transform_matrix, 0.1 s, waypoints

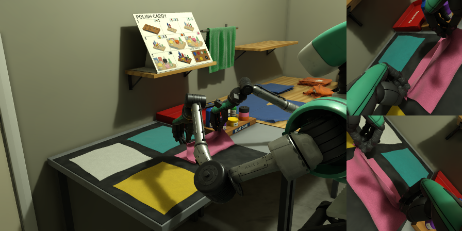R 605 -93 886, 1 0 -100, 95 32 1, 0, tips 16 47 121, 20 58 126, 4 56 125, -12 50 121, -28 52 110. L 618 100 886, 2 -1 -100, -90 44 -2, 0, tips 15 -51 120, 22 -55 125, 5 -54 123, -12 -51 122, -28 -54 109. Base. Camera -150 973 1365, 66 -69 -30, -73 -69 -3
right matrix: -0.321 0.947 0.013 0.605 0.947 0.321 -0.002 -0.093 -0.006 0.012 -1.000 0.886; gripper: 0.000; thumb: 0.016 0.047 0.121; index: 0.020 0.058 0.126; middle: 0.004 0.056 0.125; ring: -0.012 0.050 0.121; little: -0.028 0.052 0.110
left matrix: -0.441 -0.897 0.021 0.618 -0.897 0.441 -0.006 0.100 -0.003 -0.021 -1.000 0.886; gripper: 0.000; thumb: 0.015 -0.051 0.120; index: 0.022 -0.055 0.125; middle: 0.005 -0.054 0.123; ring: -0.012 -0.051 0.122; little: -0.028 -0.054 0.109
base: 0.000 0.000 0.000

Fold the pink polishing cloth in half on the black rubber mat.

right matrix: -0.312 0.950 0.015 0.611 0.950 0.312 -0.002 -0.098 -0.006 0.014 -1.000 0.884; thumb: 0.018 0.066 0.112; index: 0.020 0.040 0.119; middle: 0.004 0.049 0.122
left matrix: -0.437 -0.899 0.018 0.623 -0.899 0.437 -0.006 0.098 -0.002 -0.019 -1.000 0.884; thumb: 0.018 -0.065 0.113; index: 0.020 -0.041 0.119; middle: 0.004 -0.051 0.122
base: -0.001 0.001 0.000
